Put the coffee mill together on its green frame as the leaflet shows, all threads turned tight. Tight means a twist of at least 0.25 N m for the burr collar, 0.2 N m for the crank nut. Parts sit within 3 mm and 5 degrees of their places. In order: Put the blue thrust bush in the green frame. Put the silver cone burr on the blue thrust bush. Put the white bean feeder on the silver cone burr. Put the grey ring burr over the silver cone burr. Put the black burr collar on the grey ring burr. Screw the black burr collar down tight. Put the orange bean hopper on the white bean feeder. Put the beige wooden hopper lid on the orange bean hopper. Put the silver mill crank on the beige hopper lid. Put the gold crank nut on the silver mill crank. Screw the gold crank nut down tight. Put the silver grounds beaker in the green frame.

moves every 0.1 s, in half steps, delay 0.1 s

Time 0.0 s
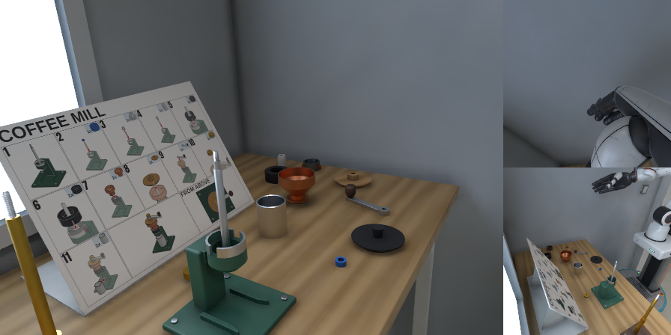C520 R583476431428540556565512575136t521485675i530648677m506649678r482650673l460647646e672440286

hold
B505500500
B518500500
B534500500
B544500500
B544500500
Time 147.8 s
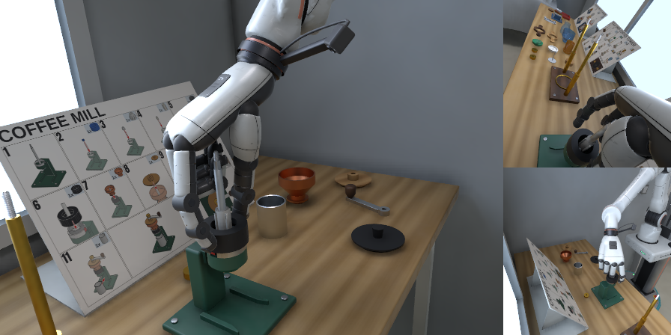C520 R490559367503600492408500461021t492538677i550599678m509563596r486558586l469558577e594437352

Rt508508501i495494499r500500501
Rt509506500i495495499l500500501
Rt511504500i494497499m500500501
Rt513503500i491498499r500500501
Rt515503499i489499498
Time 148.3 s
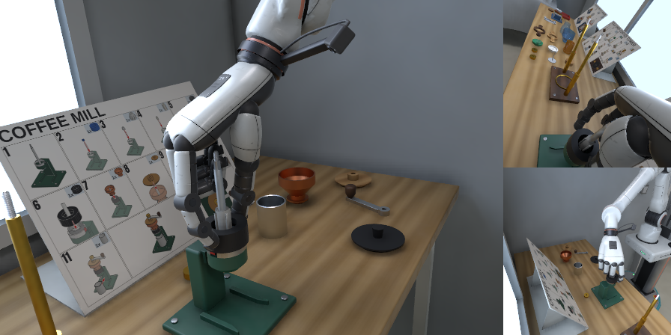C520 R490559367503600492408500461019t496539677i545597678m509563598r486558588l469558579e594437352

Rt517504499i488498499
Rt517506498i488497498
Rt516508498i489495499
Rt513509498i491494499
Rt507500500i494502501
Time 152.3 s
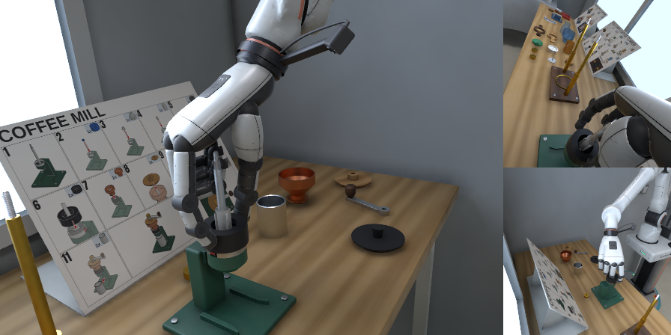C520 R490559367503600492408500461023t499537677i542599678m509563600r486558589l469558579e594437352

Rt517506498i488496498
Rt515508498i489495499
Rt512509498i492493499
Rt505500499i495502500
Rt503497500i499505500
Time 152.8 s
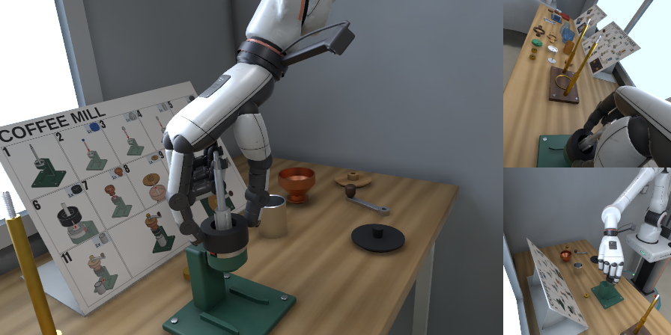C520 R489559367503600492408499461032t519531677i523606678m509562600r486558589l469558579e594437352

Rt501496500i501505500
Rt493498500i508503500
Rt482502500i518497500
Rt475509500i524491500
Rt478512499i520489500
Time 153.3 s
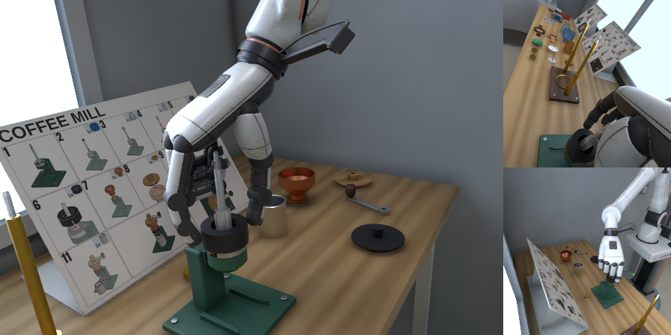C520 R490559367503600492408500461038t512527677i531611678m509563600r486558589l469558579e594437352

Rt489512500i509490500
Rt500511500i500490499
Rt507511500i495490499
Rt509508501i495493499
Rt509506500i495495499
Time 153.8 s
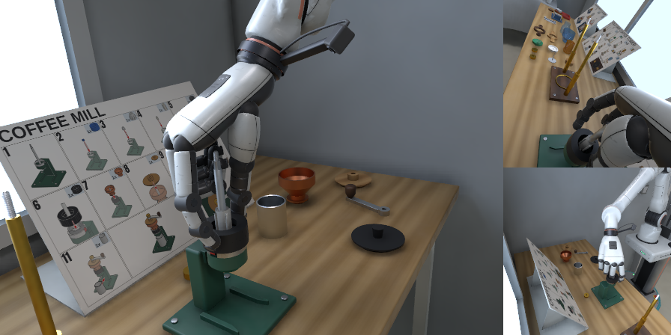C520 R490559367503600492408500461016t493541677i548595677m509563600r486558589l469558579e594437352

Rt510504500i493497499
Rt512504500i491498499
Rt515503500i490499499
Rt516504499i488498499
Rt517505498i487497498
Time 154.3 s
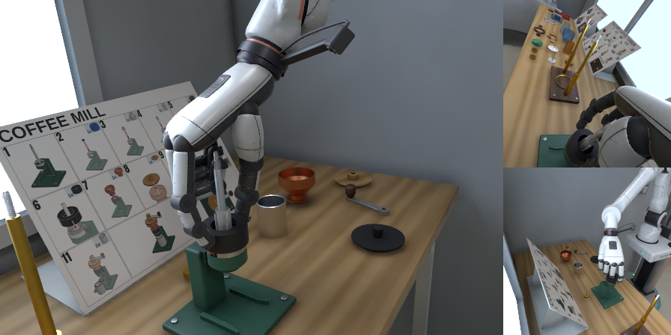C520 R490559367503600492408500461025t501536677i540601678m509562600r486558589l469558579e594437352

Rt516507498i488495498
Rt514509498i491494499
Rt508500500i495501501
Rt504498500i498504501
Rt502496500i499505500
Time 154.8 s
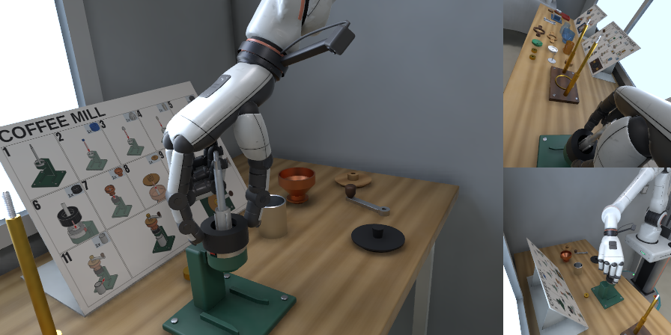C520 R489559367503600492408499461033t519531677i522607677m509563600r486558589l469558579e594437352

Rt497497500i504503500
Rt486500500i513500500
Rt476506500i522494500
Rt475512499i523489499
Rt485512499i515489499
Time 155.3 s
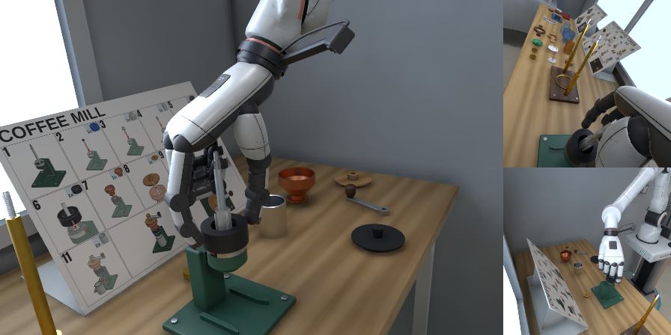C520 R490559367503600492408500461036t506528677i536609678m509563600r486558589l469558579e594437352

Rt497511499i504490499
Rt505511500i496490499
Rt507510500i494490499
Rt508507501i495495500
Rt509505500i494497499
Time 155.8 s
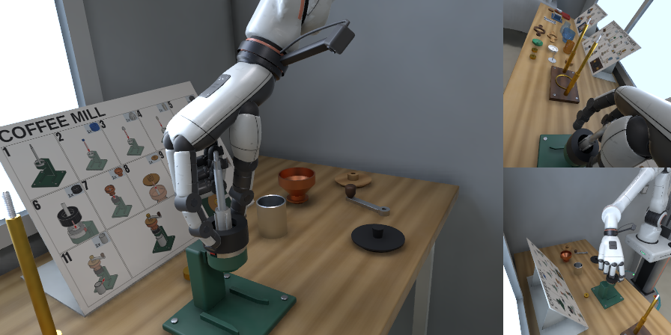C520 R490559367503600492408500461016t493541676i548595677m509563600r486558589l469558579e594437352

Rt512504500i492498499
Rt514503500i490499499
Rt516503499i489498499
Rt517505499i488497499
Rt517506498i488496498
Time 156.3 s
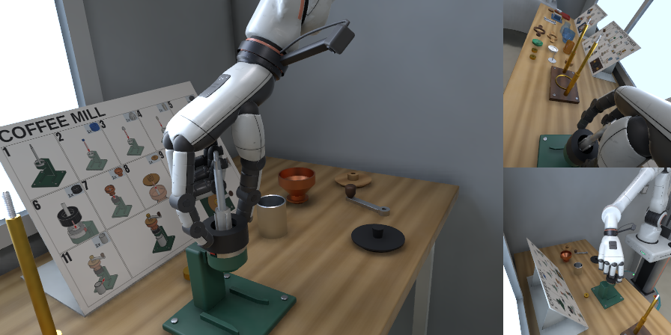C520 R490559367503600492408500461027t504534677i537602678m509563600r486558589l469558579e594437352

Rt515508498i489494498
Rt511510498i492493499
Rt505499500i496503501
Rt502496500i499505501
Rt500496500i502505500
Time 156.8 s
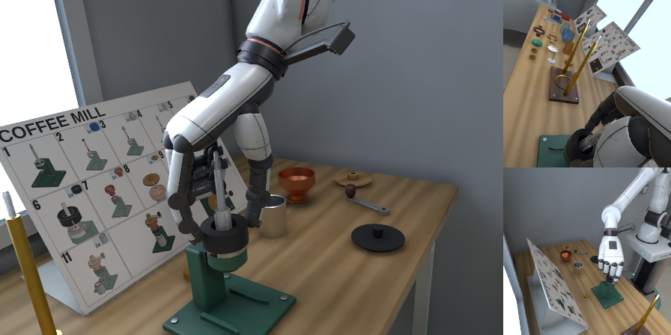C520 R489559367503600492408499461033t520530677i521607678m509563600r486558589l469558579e594437352

Rt491499500i510502500
Rt480504500i520496500
Rt474510500i524490500
Rt480512499i518488499
Rt492512499i507490499
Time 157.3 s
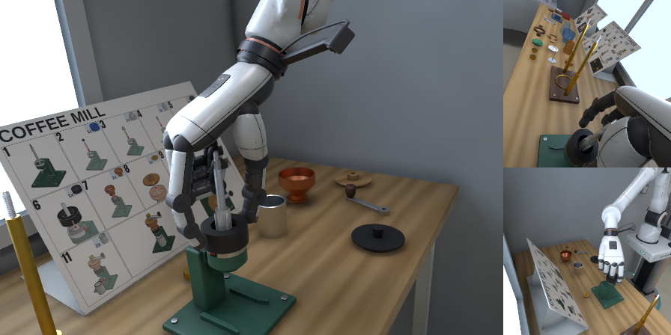C520 R490559367503600492408500460033t501531678i542607678m509563600r486558589l469558579e594437352

Rt503511500i499491499
Rt507511500i494490499
Rt509508500i495494499
Rt509506500i495496499
Rt511504500i494497499
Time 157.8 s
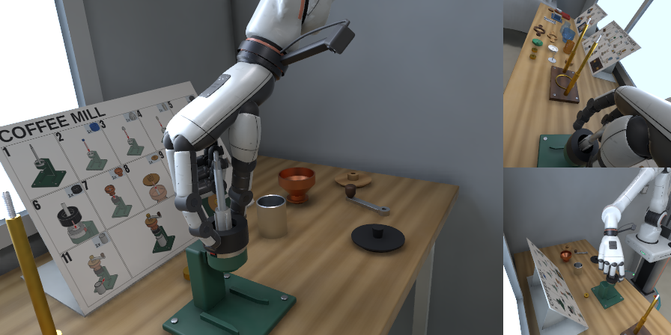C520 R490559367503600492408500461016t493542677i547595677m509563600r486558589l469558579e594437352

Rt513504500i491498499
Rt515503500i489499499
R504498499t517504499i488498499
Rt517506499i487497499
Rt516507498i488495499
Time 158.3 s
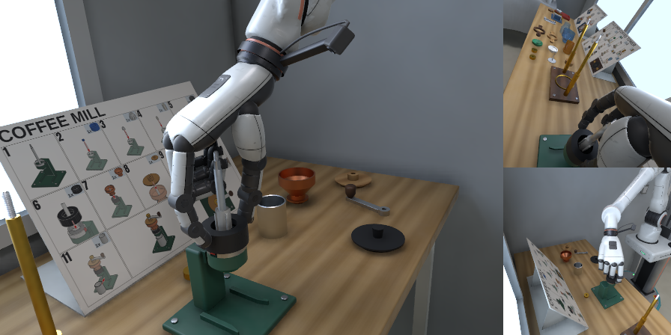C520 R490559367503600492408499461028t506533677i535603678m509562600r486558589l469558579e594437352

Rt514509498i491494499
Rt507500499i495502500
Rt503497499i498504500
Rt501496500i500505500
Rt495497500i506503500
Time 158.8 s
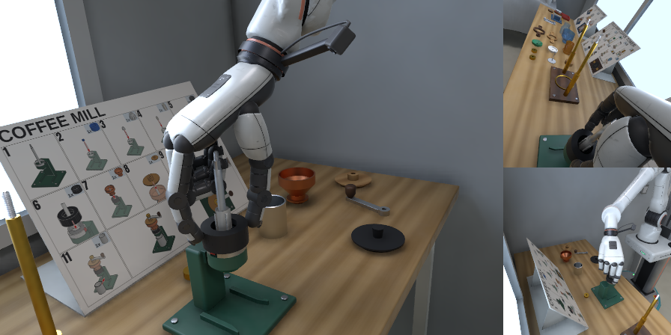C520 R490559367503600492408499461035t521529677i521608678m509563600r486558589l469558579e594437352

Rt484502500i516499500
Rt475508500i523493500
Rt476512500i522489500
Rt487512500i512489500
Rt499511500i502490499
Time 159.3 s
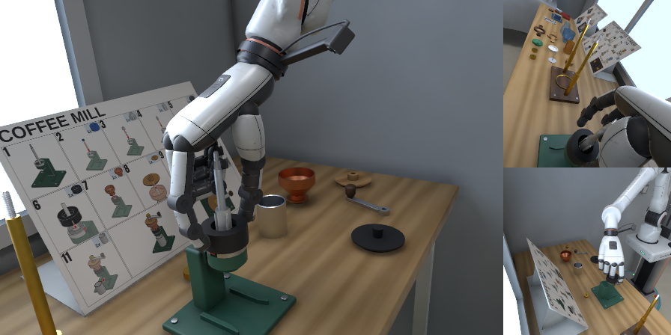C520 R490559367503600492408500460029t496533677i546605678m509563600r486558589l469558579e594437352

Rt506511500i495490499
Rt507510500i494491499
Rt509506500i495495499
Rt510504501i494497499
Rt512503500i492498499
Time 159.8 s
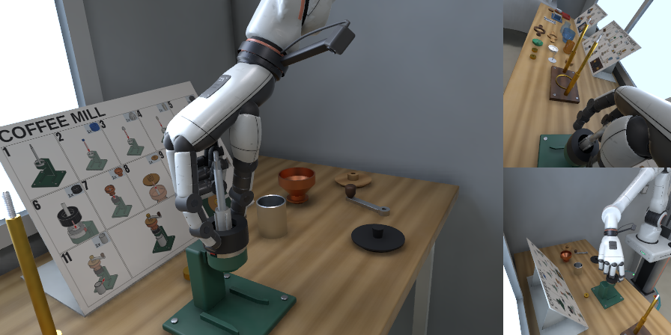C520 R490559367503600492408500461016t494541676i547595678m509563600r486558589l469558579e594437352

Rt514503500i490499499
Rt516504499i488498499
Rt517505499i487497499
Rt517507498i488496498
Rt515508498i490494499
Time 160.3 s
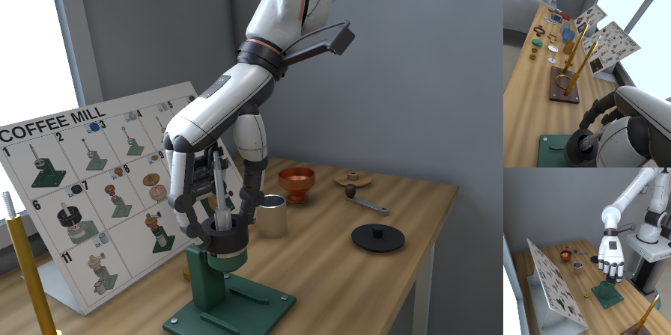C520 R490559367503600492408499461030t508532677i532604678m509562600r486558589l469558579e594437352

Ri494493499
Rt505498499i497503500
Rt502496500i499505500
Rt498496500i503505500
Rt488499500i512501500
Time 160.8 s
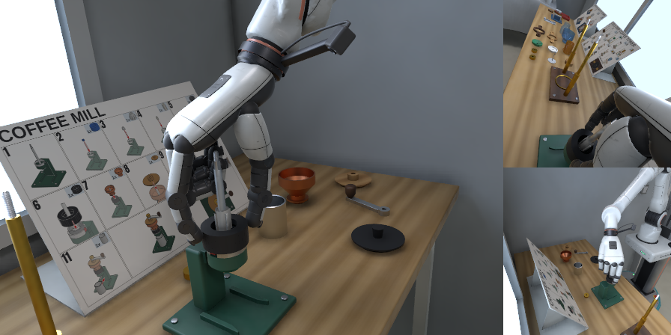C520 R490559367503600492408499461036t521529677i521609678m509563600r486558589l469558579e594437352

Rt478505500i521495500
Rt475511500i524490500
Rt483512500i516489500
Rt494512499i505490499
Rt504512500i497490499
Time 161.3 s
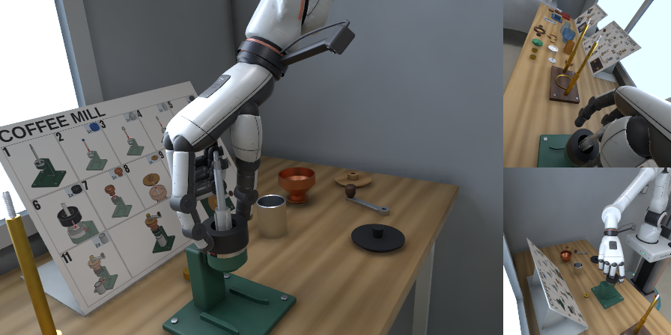C520 R490559367503600492408500460026t493535677i549602678m509563600r486558589l469558579e594437352

Rt507511500i494490499
Rt508507501i495494500
Rt509506500i495496499
Rt511504500i493497499
R502498499t514503499i491499498
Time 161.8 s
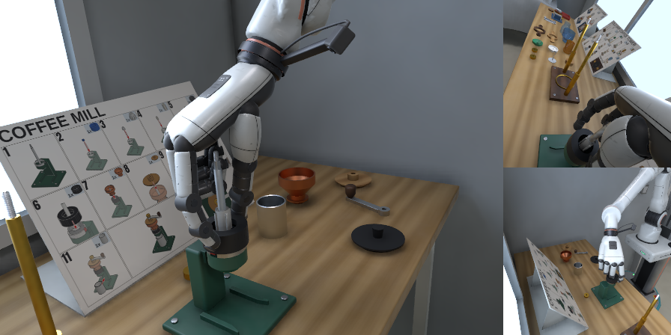C520 R490559367503600492408500461018t494540677i546596678m509563600r486558589l469558579e594437352

Rt516503499i489499499
Rt517504499i488498499
Rt517506499i488496499
Rt515508498i489495499
Rt512509498i491493499
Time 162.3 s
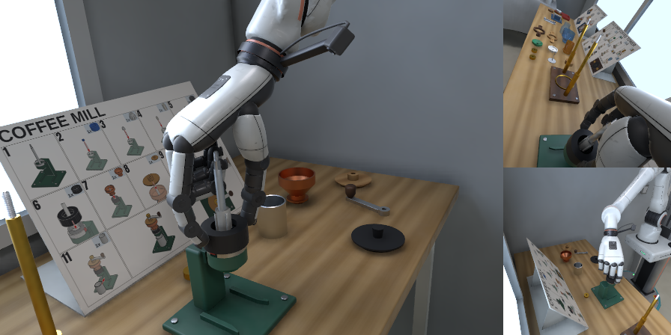C520 R489559367503600492408499461031t511531677i530605678m509562600r486558589l469558579e594437352

Rt506500499i495502500
Rt503497500i498505500
Rt500496500i500505500
Rt493498500i508503500
Rt482502500i518498500
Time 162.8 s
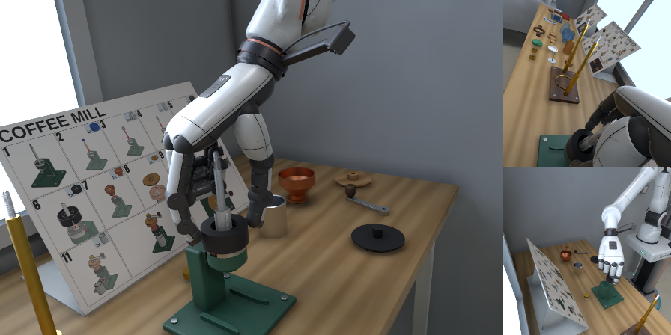C520 R490559367503600492408500461037t521528677i521610678m509563600r486558589l469558579e594437352

Rt475509500i524491500
Rt478512499i521489500
Rt489512499i510489499
Rt500511500i500490499
Rt506511500i494490499
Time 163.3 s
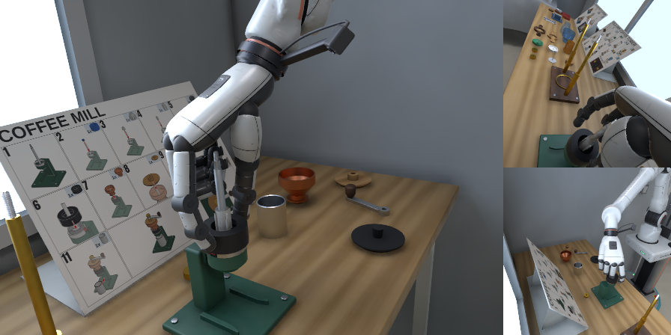C520 R490559367503600492408500460022t492538676i550600678m509563600r486558589l469558579e594437352

Rt509508501
Rt509506500i495496499
Rt511504500i494497499
Rt512503500i491498499
Rt514503499i489499499
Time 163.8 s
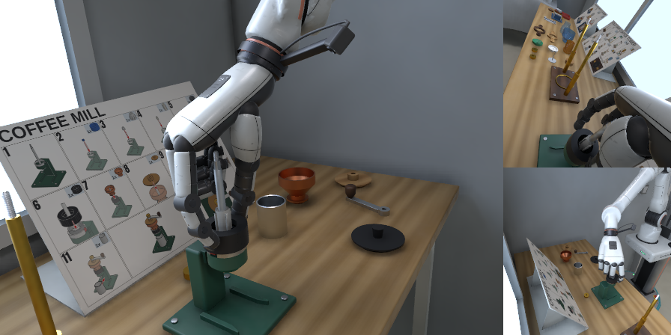C520 R490559367503600492408500461019t496539677i545597677m509563600r486558589l469558579e594437352

Rt516504499i488498499
Rt517505499i488497499
Rt516507499i488495499
Rt514509498i490494499
Rt508501499i494502500
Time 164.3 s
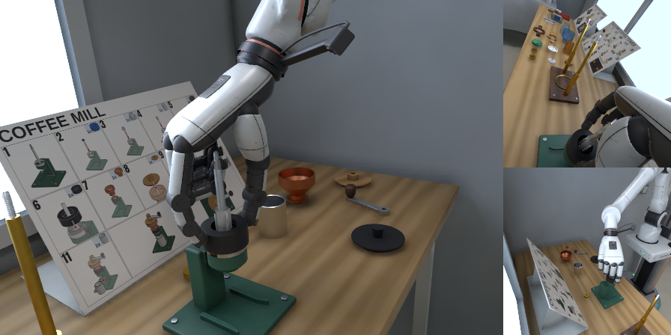C520 R489559367503600492408499461032t514531677i527605678m509562600r486558589l469558579e594437352

Rt504498499i498504500
Rt502496500i500505500
Rt497497500i504504500
Rt486500500i514500500
Rt476507500i522494500
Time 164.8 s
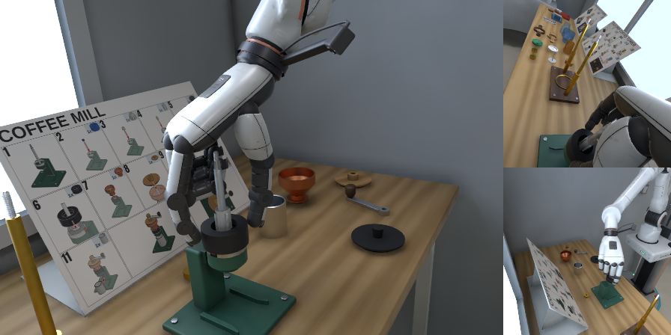C520 R490559367503600492408500461038t521527677i523611678m509563600r486558589l469558579e594437352

Rt475512500i523489500
Rt485512499i514489499
Rt497511500i503490500
Rt505511500i496490499
Rt507510500i494490499
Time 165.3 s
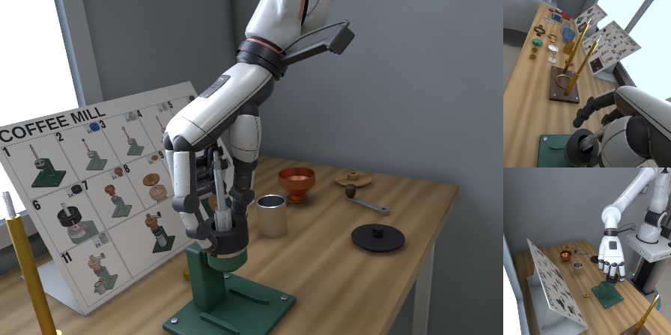C520 R490559367503600492408500461019t492540676i550598677m509563600r486558589l469558579e594437352

Rt508507501i495495499
Rt510505501i495496499
Rt512504500i493498499
Rt514503499i490499498
Rt516503499i488499499
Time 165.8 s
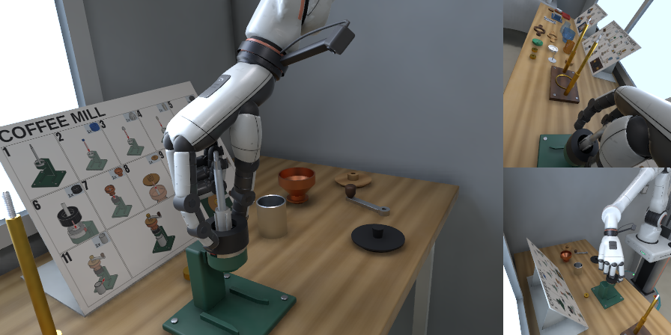C520 R490559367503600493408500461020t497539677i544598678m509563600r486558589l469558579e594437352

Rt517504499i487497499
Rt517506498i488496499
Rt515508498i490494499
Rt512509498i493493499
Rt505499500i496503500
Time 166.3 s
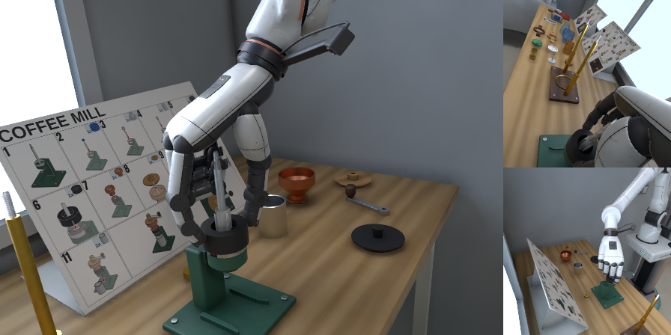C520 R489559367503600492408499461032t516531677i525606678m509562600r486558589l469558579e594437352

Rt502496500i498505500
Rt499496500i501505500
Rt491499500i510502500
Rt480504500i520496500
Rt475510500i525490500
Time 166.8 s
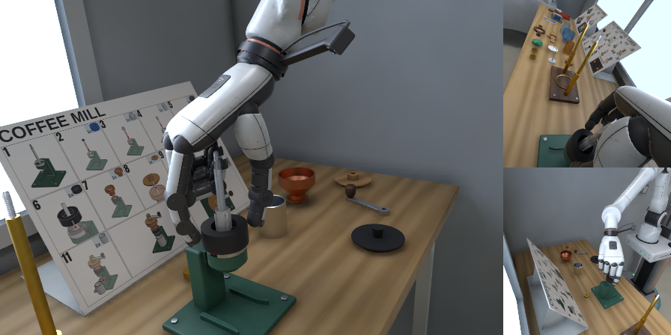C520 R490559367503600492408500461039t518527677i524611678m509563600r486558589l469558579e594437352

Rt480512499i518488500
Rt492512499i507490499
Rt502511500i498490499
Rt507510500i495490499
Rt508507501i495494500
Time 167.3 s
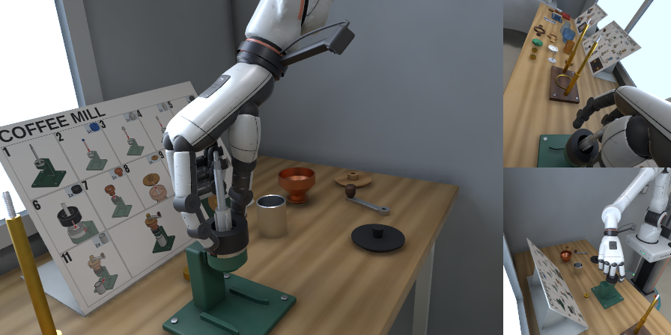C520 R490559367503600492408500461017t492541677i549596677m509563600r486558589l469558579e594437352

Rt509506500i495496499
Rt511504500i493497499
Rt513503500i491498499
Rt515503499i489499498
Rt517504499i488498499
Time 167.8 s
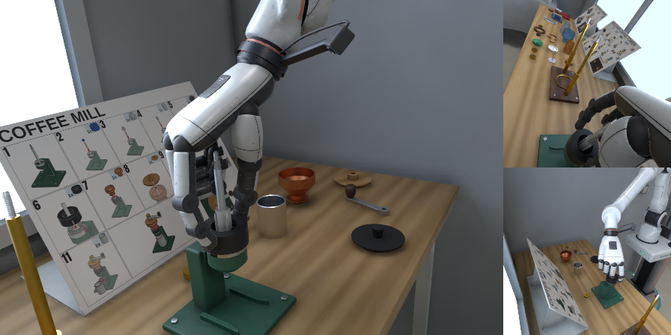C520 R490559367503600492408500461022t498537677i542599678m509563600r486558589l469558579e594437352

Rt517506499i488497499
R504498499t516508498i489495499
Rt513509498i491494499
Rt507500499i494502500
Rt504497499i498504500
